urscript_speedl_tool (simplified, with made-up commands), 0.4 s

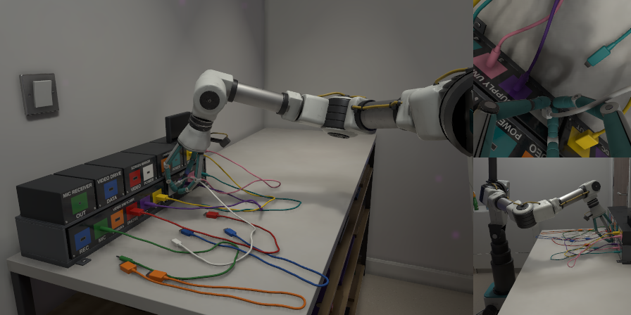R -164 346 1003, -34 90 26, -26 17 -95, 4, tips 0 -10 199, 7 4 199, -6 5 199. Base. Camera 393, 0 25 97, 100 1 0

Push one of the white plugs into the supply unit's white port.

speedl(in_tool([0.014, -0.001, -0.004, 0.00, 0.00, 0.00]), a=5)
rq_move(233)
set_thumb([0.000, -0.011, 0.001])
set_index([0.008, 0.006, 0.000])
set_middle([-0.012, 0.006, 0.000])
set_base([0.000, 0.000, 0.000])
